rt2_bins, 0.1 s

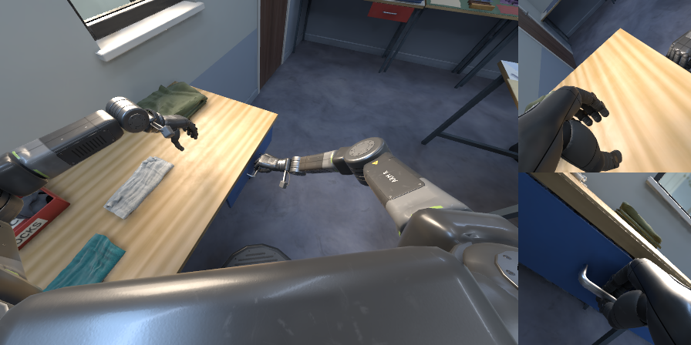R 525 -53 696, 21 36 -91, 48 77 42, 0, tips 15 50 120, 20 56 126, 4 51 123, -13 52 122, -28 64 110. L 533 215 931, 0 -1 -100, -81 58 -1, 52, tips 15 -13 124, 21 -80 125, 4 -80 126, -13 -81 121, -28 -82 110. Base. Head -6 58. Camera 70 -4 1425, 52 -6 -85, -10 -99 0

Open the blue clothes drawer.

0 126 126 128 128 128 128 255 128 128 128 128 128 128 128 127 127 128 128 128 128 128 128 128 128 128 128 128 128 116 128 128 128 128 128 128 128 128 128 128 128 128 128 128 128 128 128 128 128 128
